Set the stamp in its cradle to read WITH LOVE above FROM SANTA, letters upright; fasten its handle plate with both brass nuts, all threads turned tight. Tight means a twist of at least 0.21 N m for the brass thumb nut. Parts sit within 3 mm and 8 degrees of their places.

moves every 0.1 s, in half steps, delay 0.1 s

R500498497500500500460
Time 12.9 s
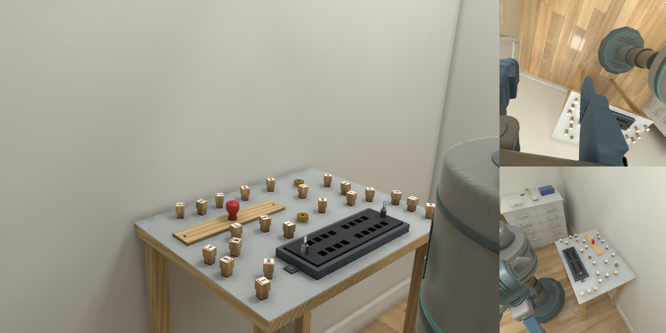C520 R657556474500600499434500425090e624418424

R495490496500502500460
R485480496500502500460
R460470493500508500460
R428464491500514500479
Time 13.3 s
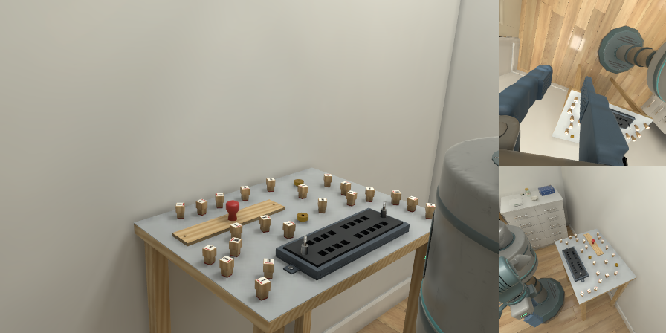C520 R655554474500600499433500426049e623417423

R400464487500520500500
R382470485501524502500
R375476486501526502500
R372478485501526502500
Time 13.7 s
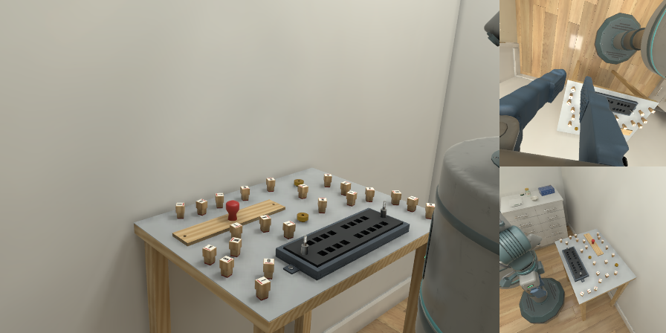C520 R634547472501600500422500437029e611411416

R371480484500526503500
R373484482500526503500
R373486482500526503500
R371486484500526503500
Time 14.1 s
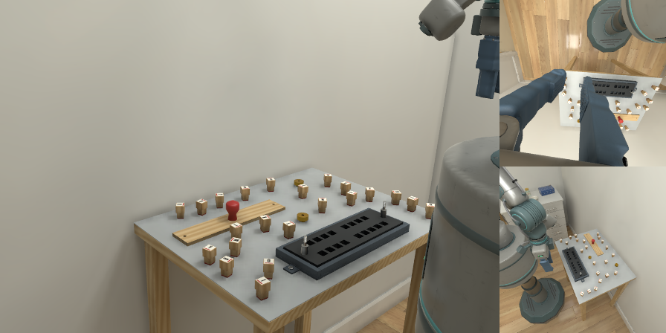C520 R607544469502600500412501453029e600407409

R371486484500526503500
R371488484501526504500
R370488482501526504500
R370490482500526503500
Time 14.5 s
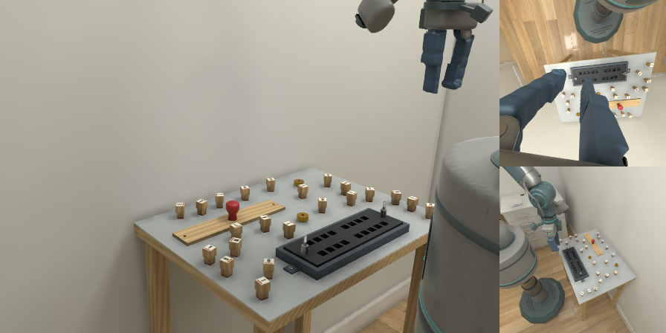C520 R581542466501600500404501471029e591406405

R371490484500526503500
R371490484501528504500
R371490484501528504500
R371492484500526503500
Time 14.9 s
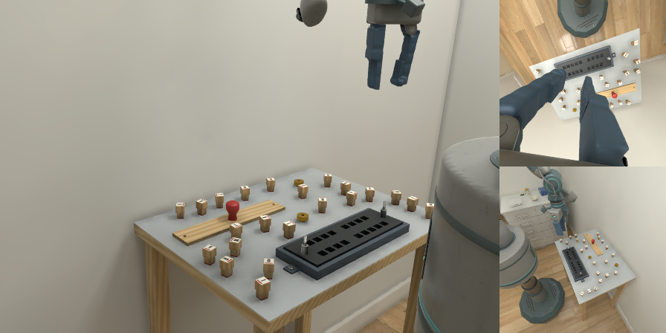C520 R554540463501600500400501491029e583406404

R369492485498526504500
R369492485498526504500
R371492484500526503500
R371494484500526503500
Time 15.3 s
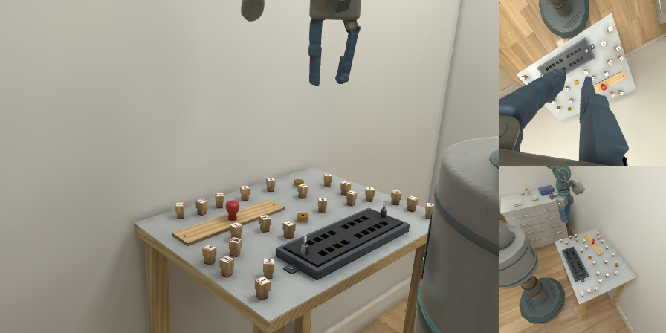C520 R527538460501600500400501510029e573408407

R375494483500526503500
R382494485500524503500
R399496488500520503500
R418496491500516503500
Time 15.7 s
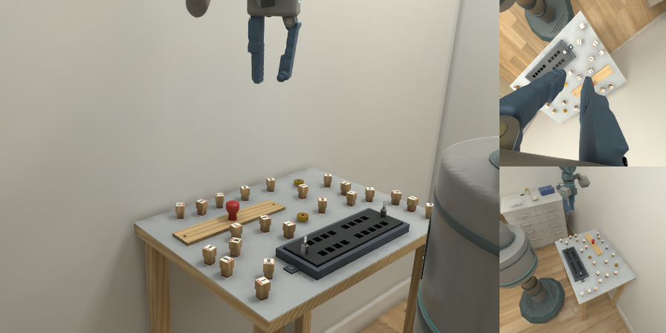C520 R502538457501600500404501527029e560413409

R442496493500512503500
R464496495500508503500
R483498498
R494498499501502502500
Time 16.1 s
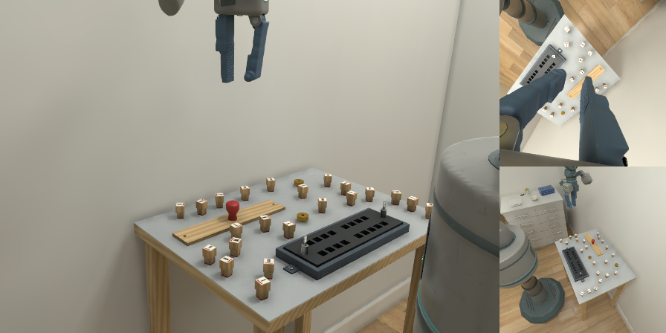C520 R491537456500600500406501535029e553416410

hold
R502498499500500500500
hold
hold
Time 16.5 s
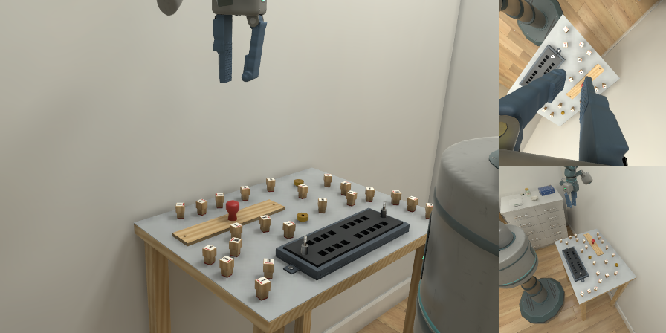C520 R490537456500600500407500536029e552417410

R504500499
R504506499e497512502
R502516499e497522502
R502528499e497534502
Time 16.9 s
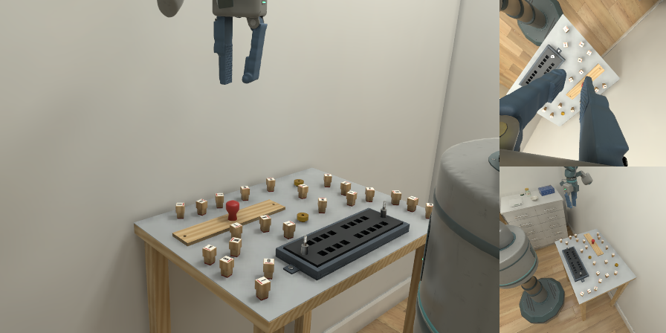C520 R491539456500600500407500535029e552417410

R502536499e497542502
R503544498e495548504
R502550499e494550505
R502552499e492550506
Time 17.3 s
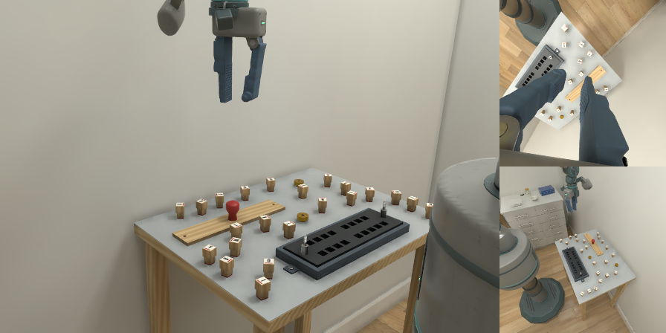C520 R491547456500600500407500535029e552425410

R502546499e495548504
R502540499e497546502
R503540498e497546502
R502542499e497546502
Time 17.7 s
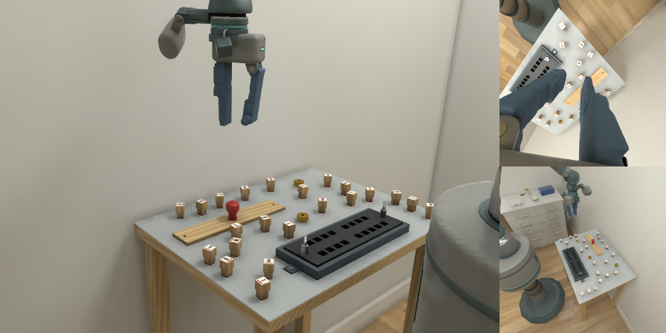C520 R490558456500600500407500535029e551435411

R502542499e495546504
R502540499e497544502
R502538499e498544501
R503540500e497546502
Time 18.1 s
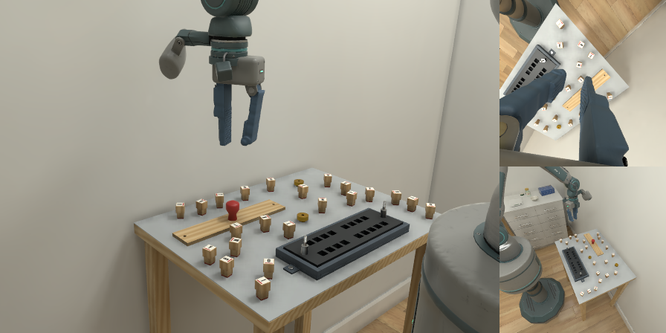C520 R490567456500600500407500535029e551444411

R503538500e497544502
R502536499e498542501
R502538499e497544502
R502542499e497546502
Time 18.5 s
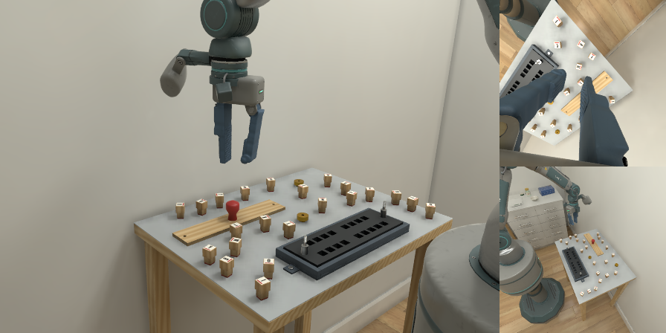C520 R490575456500600500407500535029e551453411

R502542499e497546502
R502540499e497546502
R503540498e497546502
R502542499e497546502
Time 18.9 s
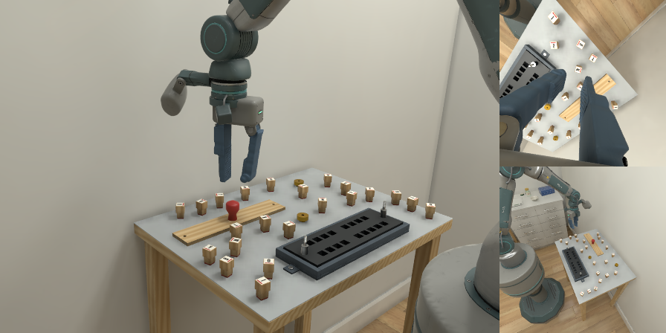C520 R490585456500600500407500535029e551462411

R502540499e497546502
R502540499e497546502
R502540499e497546502
R502536499e498544501
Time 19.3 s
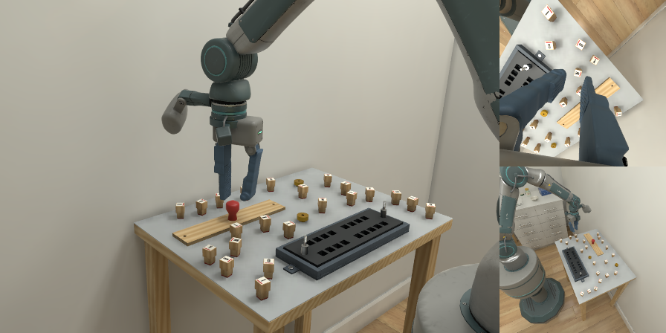C520 R490594456500600500407500535029e551471411

R502528499e502542499
R502518499e502532499
R502508499
hold
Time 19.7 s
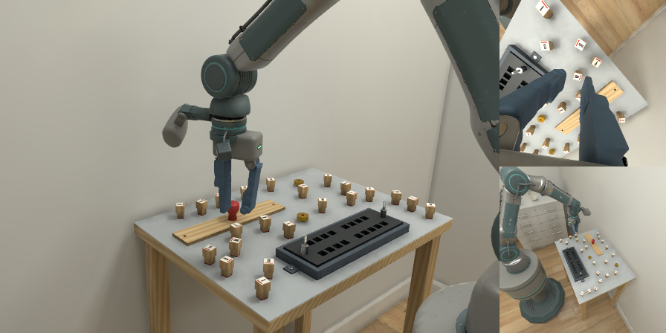C520 R490600456500600500407500535029e552479410

hold
hold
hold
R503502500
R503514508
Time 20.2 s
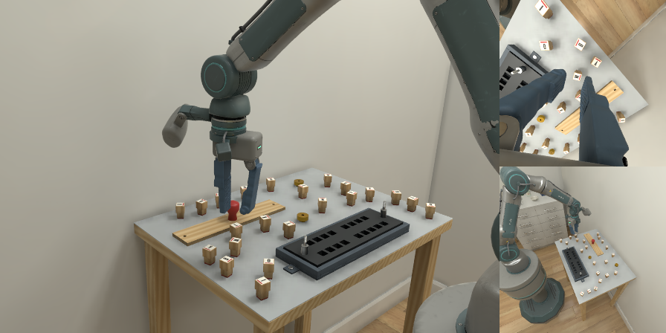C520 R490600456500600500407500535029e552479410

R502528513
R500548513500498500500
R502560509
R502552503
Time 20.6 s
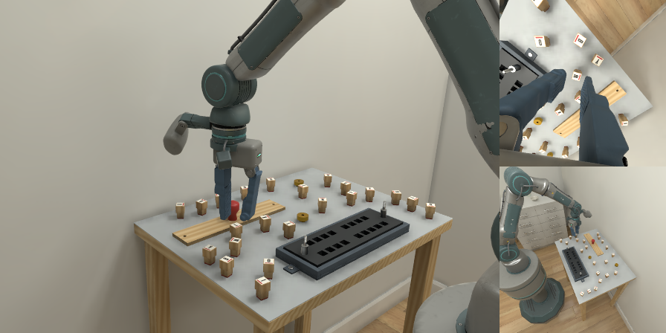C520 R490605458500600500406500535029e549482413

R503532500
R502514499
hold
hold
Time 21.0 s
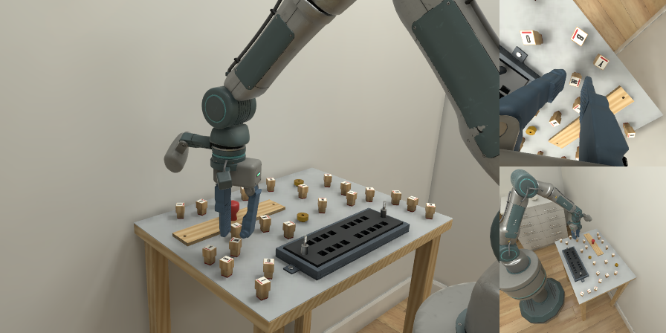C520 R490614459500600500406501535029e546485416

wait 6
R503496498
hold
hold
hold
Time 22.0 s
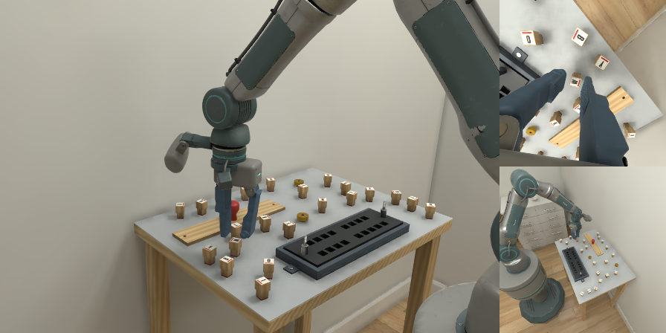C520 R491614459500600500406500535029e546485416

R502510499
R503522498
R505528496
R503526498
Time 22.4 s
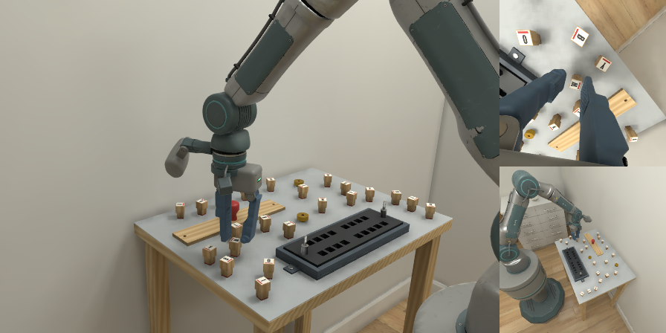C520 R491617459501600500406501535029e545486417

R503520498
R506514498
hold
R503500498
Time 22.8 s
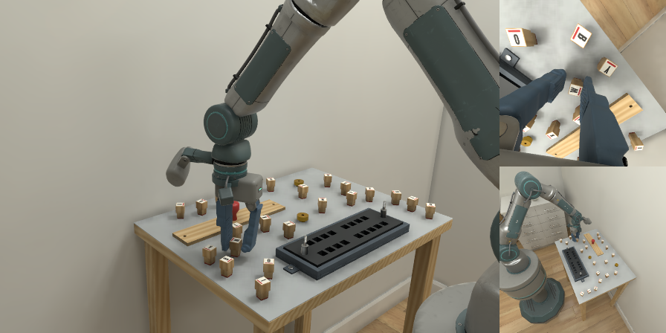C520 R491621458500600500406500534029e543487418

hold
R502498499501500502471
hold
hold
hold
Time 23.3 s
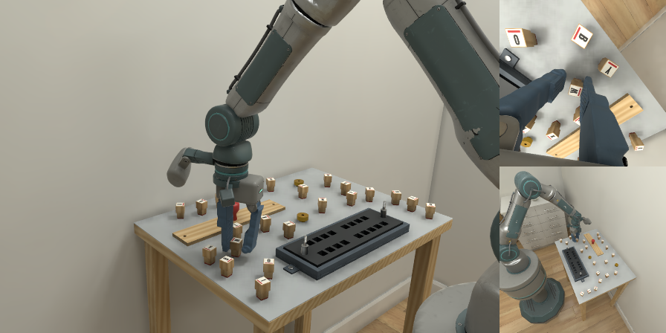C520 R492621458500600500406500534025e543487418

R502498499
hold
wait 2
R502484499
R502466499
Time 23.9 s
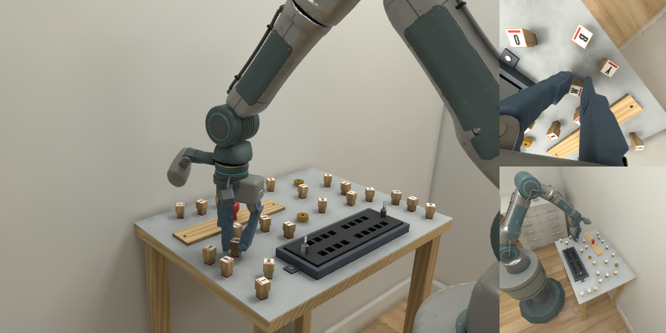C520 R492621458500600500406500535019e543487418

R504448499500498500500
R507440500500490500500
R520448500500466500500
R536462501500438500500
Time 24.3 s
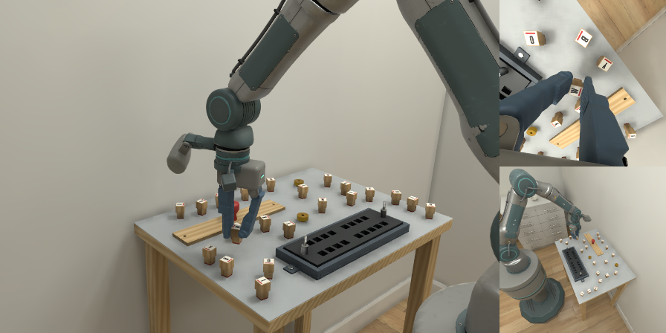C520 R492612458500600500405499532019e548483415

R551474505500416500500
R559480506500402500500
R564486505500394500500
R562490504500392500500
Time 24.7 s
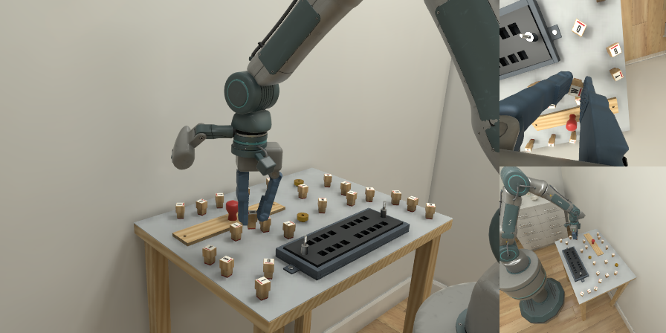C520 R501606459499600500403499476019e556478413

R562494504500392500500
R562496504499392498500
R562496504500392497500
R562498504500394497500
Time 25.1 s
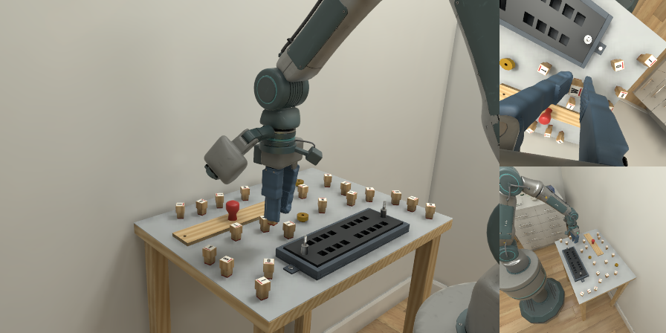C520 R514605460499600499449499414019e563475411

R562502504500394500500
R562504504499396498500
R557506503500404497500
R548510501500418497500
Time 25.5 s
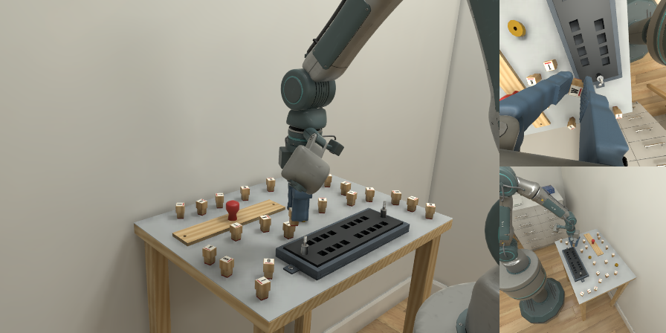C520 R527606461500600498523498403019e569473411

R536520501500440497500
R523528501500460500500
R510528500500480500500
R504520499
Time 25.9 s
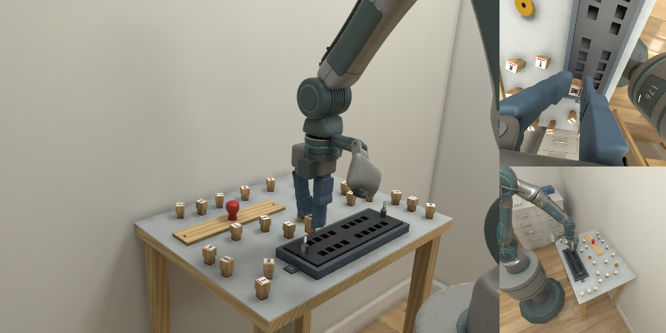C520 R535610462502600498564498423019e570473413

R502510499
R500502497
R500500497
hold
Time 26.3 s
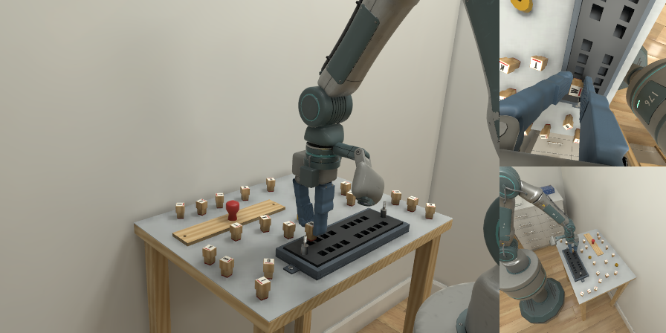C520 R535613462502600498566498425019e569474415

hold
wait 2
R499498498
R498500497
R498504497
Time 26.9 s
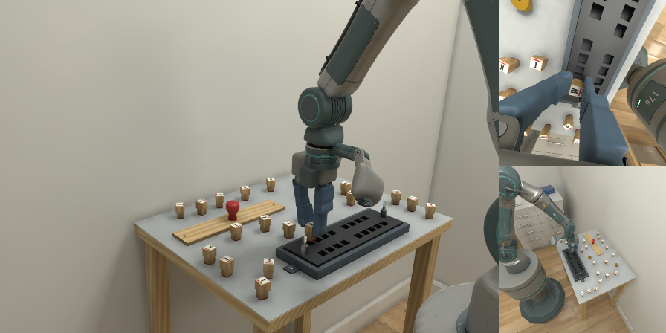C520 R535614462502600498566498425019e569474415

R500506497
R500504497
R502504499
R502506499
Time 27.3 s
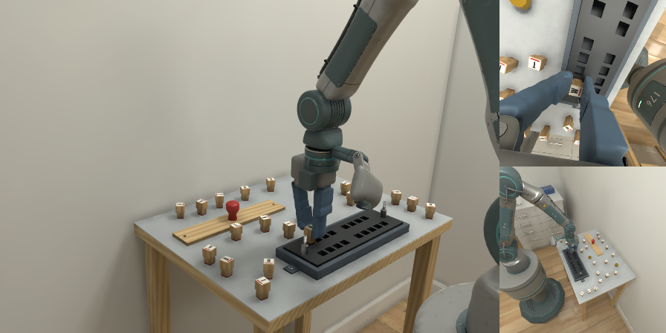C520 R535615462502600498566498425019e568475416

R502508499
R500508497
R500508497
hold
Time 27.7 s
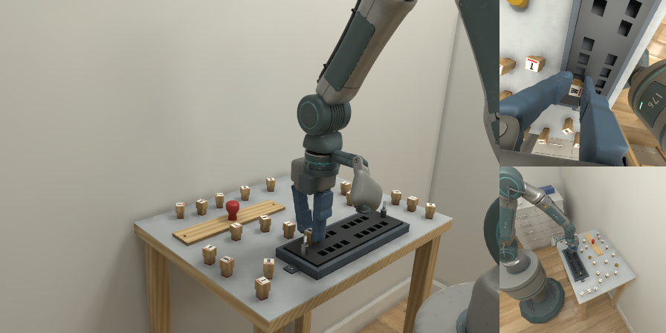C520 R535617462502600498566498425019e567476417

hold
R502498499
hold
R502500499
R500504497
R500508497
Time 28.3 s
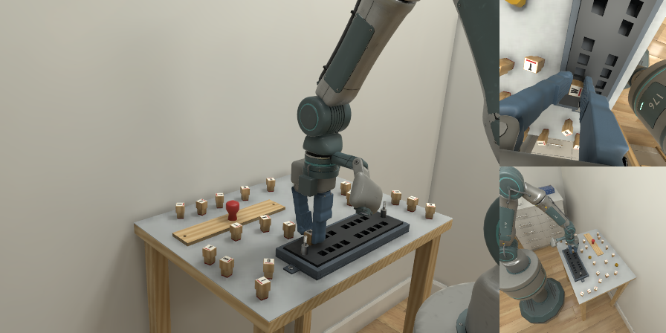C520 R535618462502600498566498425019e567476417

hold
R502502499500500500510
R502498499500500500505
hold
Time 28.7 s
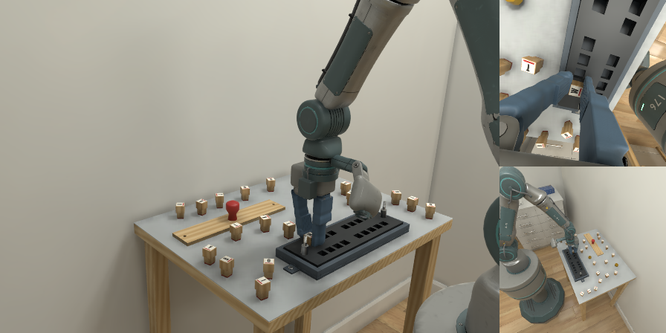C520 R535619462502600498566498425019e566477418

hold
hold
R500496497
R500492497
R502480496
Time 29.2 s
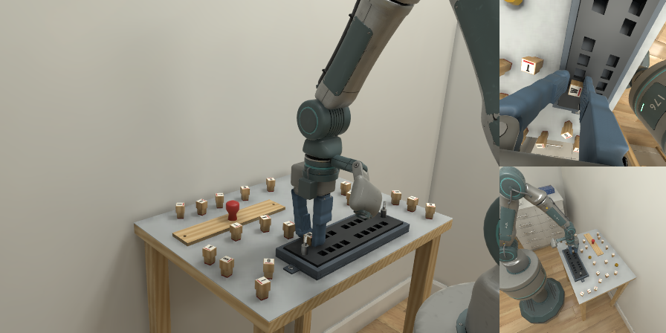C520 R535619462502600498566497425024e566477418

R500468497500500500505
R498454494500504500500
R491448484500514500500
R473454460500542500500
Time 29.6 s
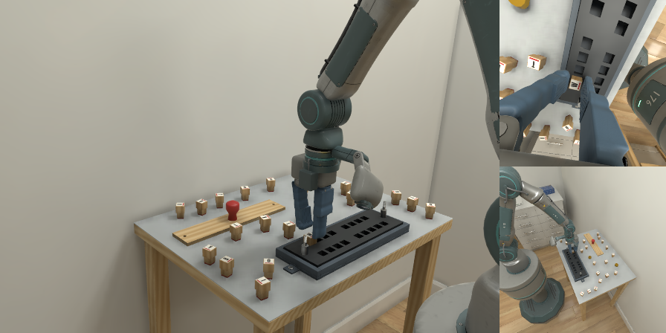C520 R535613461502600498565497424024e569474414

R455466436500572500500
R442478418500594500500
R438488409501604502500
R434496404501608502500
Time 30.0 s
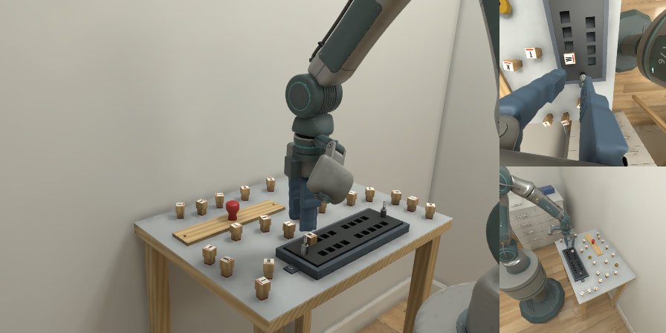C520 R527606450501600499525498403029e570471405

R434502404500606500500
R438510409500602500500
R444516417498594501500
R454522432500576503500
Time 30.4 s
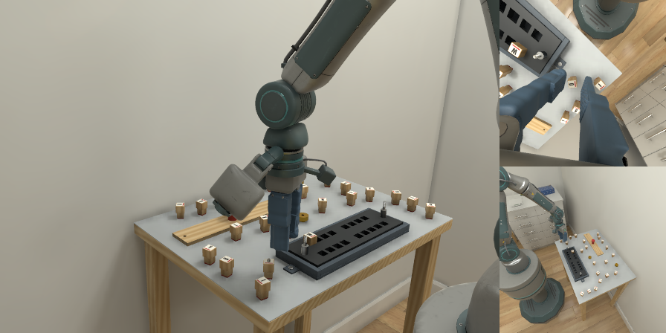C520 R513606431502600500451501413029e565470397

R467526449500556503500
R481526471498532501500
R494522489498512501500
R502512499
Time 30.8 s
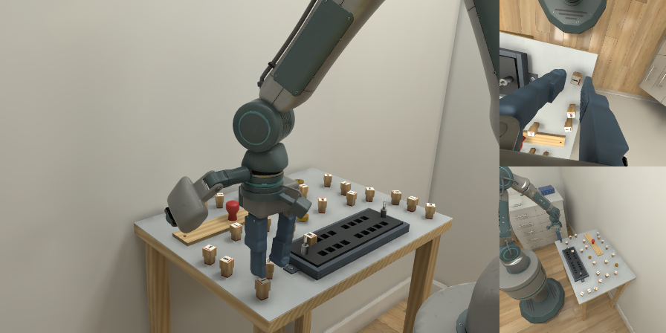C520 R506612420501600500419501441029e558472395

hold
R502498499
hold
hold
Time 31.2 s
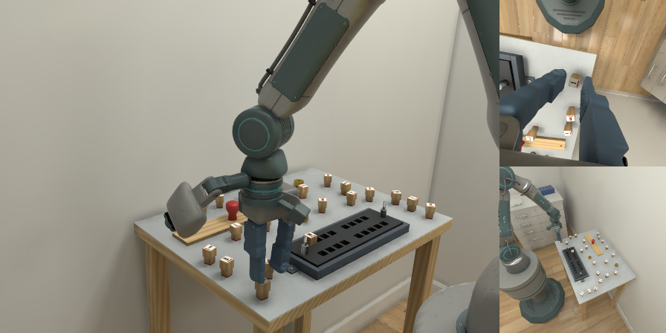C520 R505613420501600500419501442029e557473396

R501498502
hold
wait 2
R503510500
R502522503
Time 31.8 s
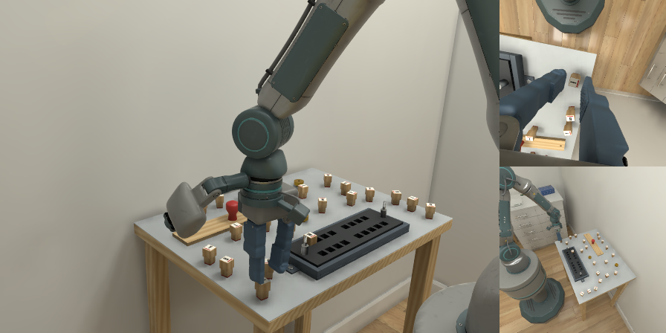C520 R505614420501600500419500442029e557473396

R502530503
R504530502
R506522501
R506512501
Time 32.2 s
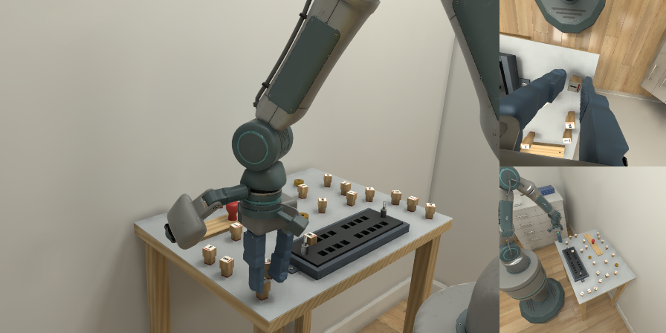C520 R505619421501600500419500442029e552475399

R506504501
hold
R503500500
R502498499500502500471
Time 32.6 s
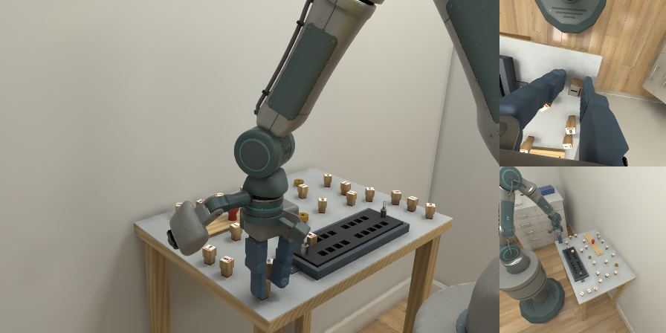C520 R506621421501600500419500442029e551476399

R502498499
hold
hold
hold
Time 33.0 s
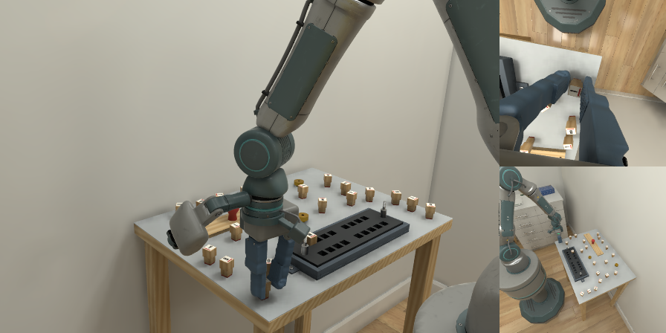C520 R506622421501600500418500443019e551476399

hold
hold
hold
R503484500
R503470500
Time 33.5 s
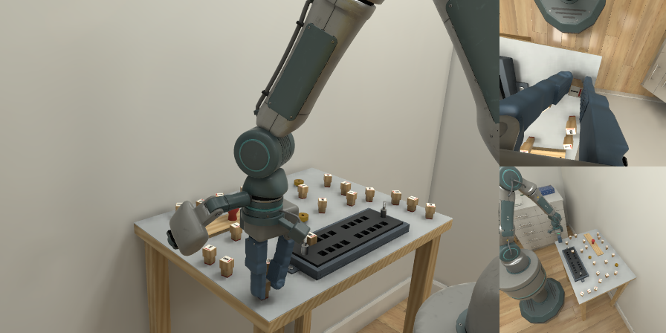C520 R506621421501600500418500443019e551476399

R503450500500498500500
R504440505500494500500
R519442526500472500500
R539452549498448501500
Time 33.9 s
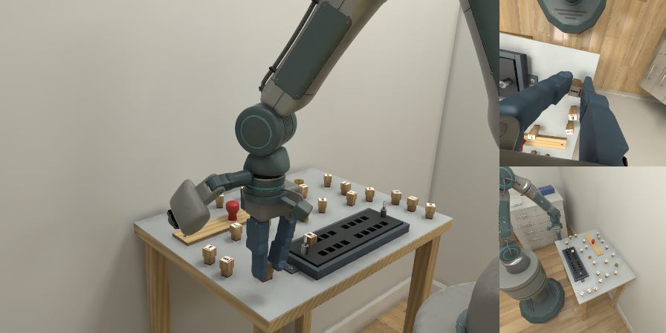C520 R507611422500600500420500439019e558473396

R556464573498424501500
R567472587500406500500
R572482594500398500500
R573490595500396500500
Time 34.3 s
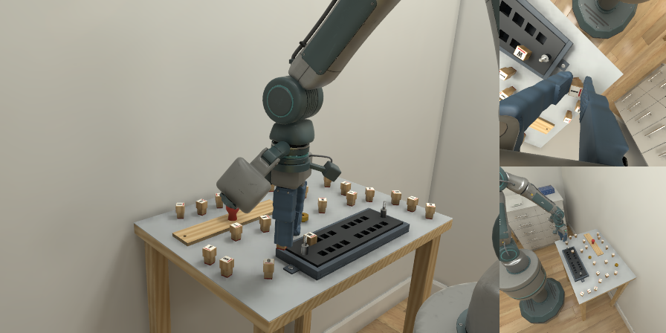C520 R518604437500600498467498405019e568470398

R573498595502398499500
R571504592503402498500
R564512582502412496500
R554520570502424496500
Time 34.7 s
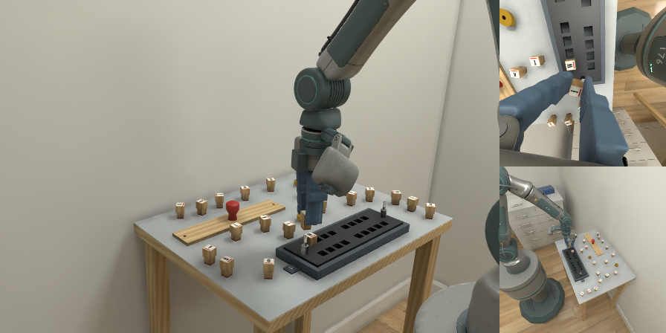C520 R533604457500600498538498408019e572470406

R537530547502448499500
R522536526502470499500
R509534508
R501524502
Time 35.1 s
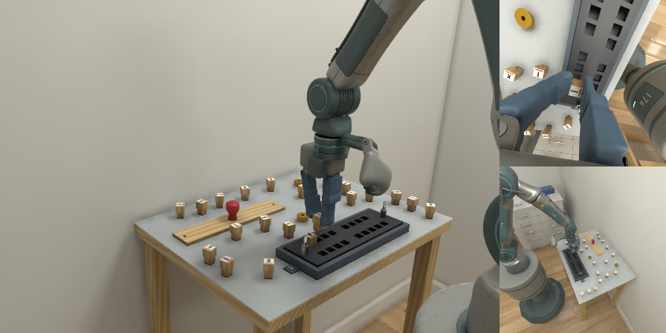C520 R540611466502600498566497425019e572473414

R500510497
R500502497
hold
hold
hold
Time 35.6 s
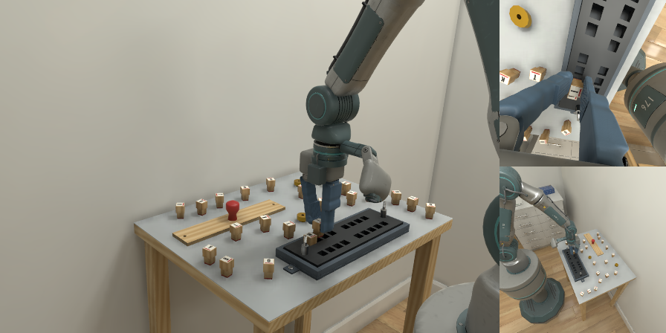C520 R539614466502600498566497425019e570475417

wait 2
R500502497500496500500
R500506497500494500500
R500506497
R500504497
